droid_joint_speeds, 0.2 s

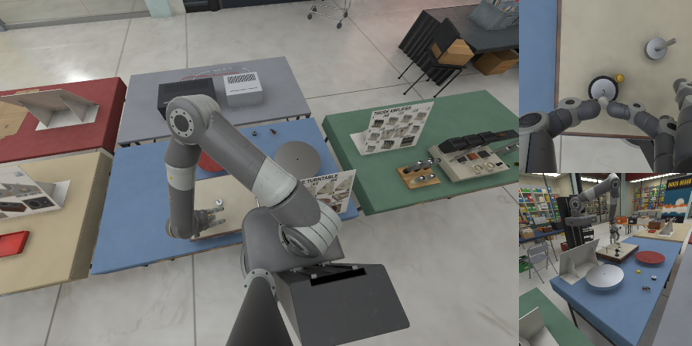R joints -39 62 39 123 96 -56 76, 239 396 129, 28 0 -96, 6 -100 2, 7, tips 0 -19 159, 30 99 175, 0 11 160, -30 95 176. Torso joints 979. Base. Head -10 63. Camera 2 146 1028, 45 -8 -89, -17 -98 0

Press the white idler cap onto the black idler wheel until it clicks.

[-0.02, 0.08, -0.01, -0.05, -0.05, -0.02, 0.04, 1.00, 0.000, 0.000, 0.000, 0.000, 0.000, 0.000, 0.000, 0.000, 0.000, 0.000, 0.000, 0.000, -0.004, 0.000, 0.000, 0.00, 0.00, 0.00]
